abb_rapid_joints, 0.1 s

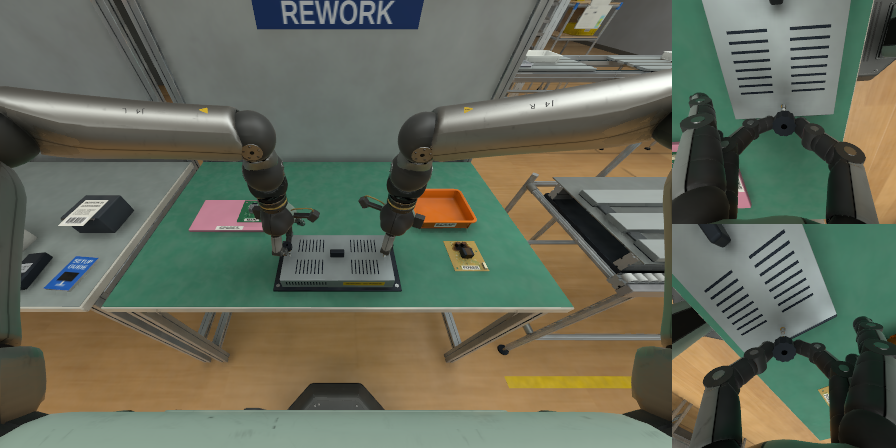R joints 117 29 -118 112 -68 16 -164, 488 -140 98, -1 0 -100, 90 -44 -1, 17, tips 0 -18 144, 23 80 144, 0 17 146, -23 80 144. L joints 112 31 -111 111 -73 14 161, 488 132 99, 0 -2 -100, -99 14 0, 17, tips 0 19 144, 23 -85 143, 0 -16 146, -23 -79 144. Torso joints 655. Base. Head 0 48. Camera 135 0 579, 67 0 -75, 0 -100 0
T_ROB_R: MoveAbsJ [116.8,29.2,-118.1,111.8,-68.3,16.4,-164.1], vmax, fine, tool0;
T_ROB_R: g_MoveTo 17.1;
T_ROB_R: Set_thumb [0.0,-18.2,143.7];
T_ROB_R: Set_index [23.0,80.3,144.3];
T_ROB_R: Set_middle [0.0,16.6,146.0];
T_ROB_R: Set_ring [-23.0,80.1,144.4];
T_ROB_L: MoveAbsJ [111.9,30.7,-111.3,111.0,-73.3,14.2,161.1], vmax, fine, tool0;
T_ROB_L: g_MoveTo 17.2;
T_ROB_L: Set_thumb [0.0,18.6,143.7];
T_ROB_L: Set_index [23.0,-84.5,142.8];
T_ROB_L: Set_middle [0.0,-16.3,145.6];
T_ROB_L: Set_ring [-23.0,-79.3,144.3];
Set_torso [654.8];
Set_base [0.0,0.0,0.0];
Set_head [0.0,48.0];

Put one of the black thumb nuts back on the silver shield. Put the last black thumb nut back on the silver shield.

T_ROB_R: MoveAbsJ [116.7,29.0,-118.0,111.7,-68.2,16.4,-164.6], vmax, fine, tool0;
T_ROB_R: g_MoveTo 2.6;
T_ROB_R: Set_thumb [0.0,14.3,124.7];
T_ROB_R: Set_index [23.0,80.1,144.3];
T_ROB_R: Set_middle [0.0,-32.4,109.9];
T_ROB_R: Set_ring [-23.0,80.0,144.4];
T_ROB_L: MoveAbsJ [111.7,30.5,-111.2,110.9,-73.3,14.1,161.6], vmax, fine, tool0;
T_ROB_L: g_MoveTo 2.7;
T_ROB_L: Set_thumb [0.0,-13.8,125.4];
T_ROB_L: Set_index [23.0,-87.9,140.2];
T_ROB_L: Set_middle [0.0,31.7,110.8];
T_ROB_L: Set_ring [-23.0,-77.5,144.7];
Set_base [0.0,0.1,0.0];
